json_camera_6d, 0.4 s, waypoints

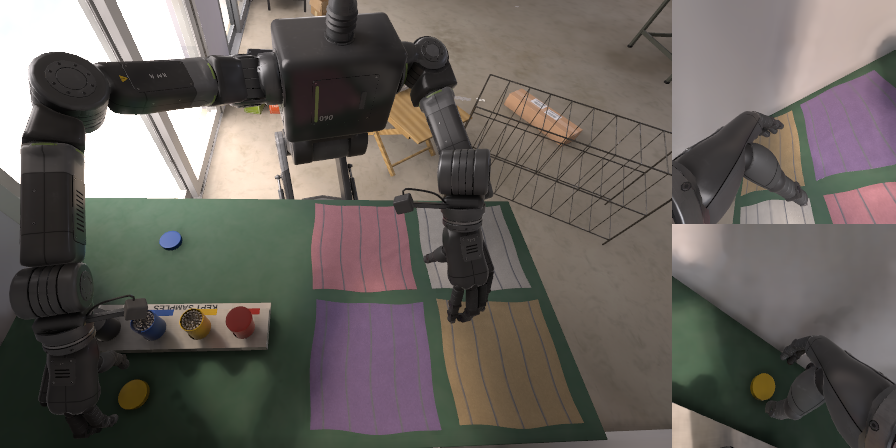R -377 284 541, -6 55 84, 3 84 -55, 68, tips 15 5 125, 23 88 125, 6 88 125, -10 40 66, -22 39 59. L 195 116 589, -6 55 84, -26 -82 52, 96, tips 15 12 123, 21 -106 124, 4 -106 125, -13 -107 122, -28 -104 102. Base. Camera 1529, 6 -55 -83
{"right": {"position": [-0.377, 0.284, 0.541], "rotation": [0.998, 0.008, 0.065, 0.029, 0.837, -0.546], "gripper": 0.068, "thumb": [0.015, 0.005, 0.125], "index": [0.023, 0.088, 0.125], "middle": [0.006, 0.088, 0.125], "ring": [-0.010, 0.040, 0.066], "little": [-0.022, 0.039, 0.059]}, "left": {"position": [0.195, 0.116, 0.589], "rotation": [-0.964, 0.186, -0.191, -0.259, -0.817, 0.515], "gripper": 0.096, "thumb": [0.015, 0.012, 0.123], "index": [0.021, -0.106, 0.124], "middle": [0.004, -0.106, 0.125], "ring": [-0.013, -0.107, 0.122], "little": [-0.028, -0.104, 0.102]}, "base": [0.000, 0.000, 0.000]}

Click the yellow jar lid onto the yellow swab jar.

{"right": {"position": [-0.382, 0.319, 0.595], "rotation": [0.998, 0.009, 0.064, 0.027, 0.835, -0.549], "gripper": 0.068, "thumb": [0.015, 0.005, 0.125], "index": [0.023, 0.088, 0.125], "middle": [0.007, 0.088, 0.125], "ring": [-0.010, 0.040, 0.066], "little": [-0.021, 0.039, 0.059]}, "left": {"position": [0.195, 0.116, 0.590], "rotation": [-0.964, 0.185, -0.191, -0.259, -0.817, 0.515], "gripper": 0.096, "thumb": [0.015, 0.012, 0.123], "index": [0.021, -0.106, 0.124], "middle": [0.004, -0.106, 0.125], "ring": [-0.013, -0.107, 0.122], "little": [-0.028, -0.104, 0.102]}, "base": [0.000, 0.000, 0.000]}
